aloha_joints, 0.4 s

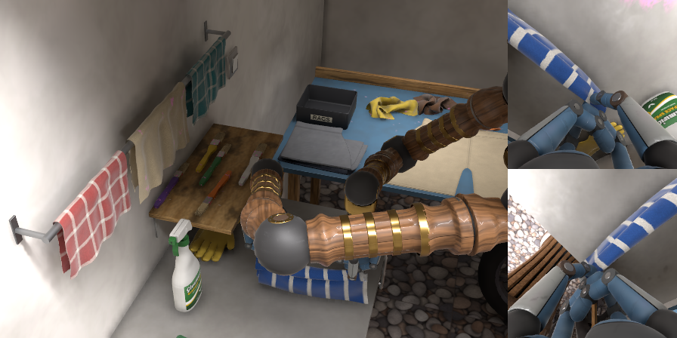R joints 29 43 -91 126 49 -114 172, 419 32 1019, -1 0 -100, 9 -100 -1, 0, tips 0 -2 172, -27 0 110, 0 16 181, 15 0 140. L joints 27 86 -110 99 83 -72 -13, 646 46 1016, -1 0 -100, -6 100 0, 0, tips 0 7 176, -27 0 110, -1 -13 180, 12 0 140. Torso joints 504. Base. Camera 279 1205 2206, 27 -76 -59, -95 -32 -1
[0.469, 1.503, -1.912, 1.725, 1.450, -1.250, -0.226, 0.00, 0.000, 0.007, 0.176, -0.027, 0.000, 0.110, -0.001, -0.013, 0.180, 0.012, 0.000, 0.140, 0.512, 0.752, -1.586, 2.195, 0.853, -1.998, 3.006, 0.00, 0.000, -0.002, 0.172, -0.027, 0.000, 0.110, 0.000, 0.016, 0.181, 0.015, 0.000, 0.140, 0.504, 0.000, 0.000, 0.000]

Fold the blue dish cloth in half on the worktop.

[0.498, 1.485, -1.936, 1.730, 1.417, -1.231, -0.247, 0.00, 0.000, 0.002, 0.173, -0.026, 0.000, 0.114, 0.000, -0.006, 0.176, 0.018, 0.000, 0.129, 0.461, 0.746, -1.594, 2.145, 0.825, -1.969, 2.983, 0.00, 0.000, -0.001, 0.172, -0.026, 0.000, 0.113, 0.000, 0.005, 0.176, 0.021, 0.000, 0.130, 0.504, 0.000, 0.000, 0.000]
